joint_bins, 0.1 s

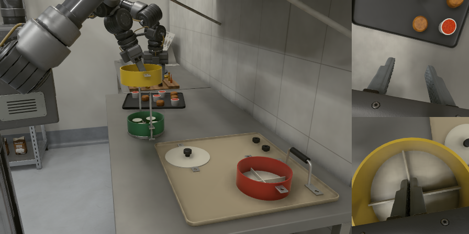R joints 134 -1 -104 120 -69 11 35, 443 -16 247, 40 -3 -91, -7 -100 0, 3. L joints 121 21 -126 91 -73 21 44, 582 264 173, 6 16 -99, 94 -34 0, 49. Torso joints 726. Base. Camera 133 -1055 484, 36 87 -35, 92 -38 0

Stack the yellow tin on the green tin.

124 119 128 121 130 125 130 0 128 128 128 128 128 128 128 114 128 128 128 128
